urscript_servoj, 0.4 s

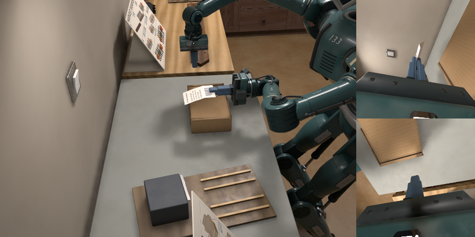R joints 111 23 -119 66 117 -81 -55, 575 -176 140, -2 0 -100, 100 2 -2, 0. L joints 83 22 -111 118 -14 -104 17, 518 60 163, 100 8 1, 1 1 -100, 0. Torso joints 343. Base. Camera 606 1173 927, 3 -78 -62, -100 0 -5
servoj([1.9313, 0.4052, -2.0794, 1.1559, 2.0363, -1.4057, -0.9641]) # right
rq_move(255) # right
servoj([1.4434, 0.3859, -1.9307, 2.0614, -0.2475, -1.8152, 0.2975]) # left
rq_move(255) # left
set_torso([0.343])
set_base([0.000, 0.000, 0.0000])

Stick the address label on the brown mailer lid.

servoj([1.3928, 0.1082, -1.9022, 1.9351, -0.2106, -1.9268, 0.2656]) # left
set_base([0.000, 0.000, -0.0003])
